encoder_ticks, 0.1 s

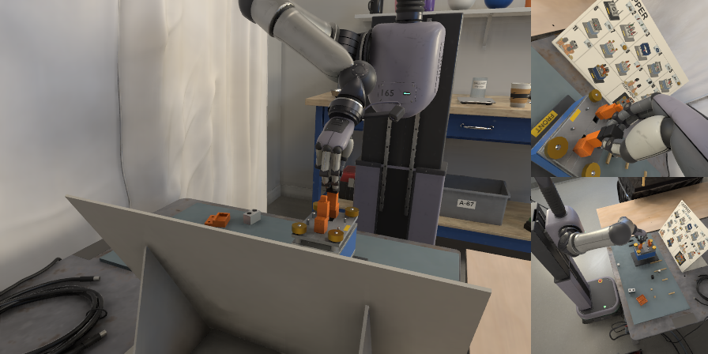R joints 120 30 50 124 57 65 -72, 461 -45 926, 2 -5 -100, 100 -9 2, 10, tips 12 28 104, 20 50 105, 6 52 104, -8 36 46. Torso joints 774. Base. Camera 1098 141 1146, -85 -43 -31, -45 89 0
3410,2390,2615,3463,2694,2788,1232,10,12,28,104,20,50,105,6,52,104,-8,36,46,774,0,0,2048

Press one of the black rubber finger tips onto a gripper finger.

3413,2391,2614,3465,2701,2787,1228,0,15,50,95,18,37,101,5,42,100,-8,36,46,774,0,0,2048
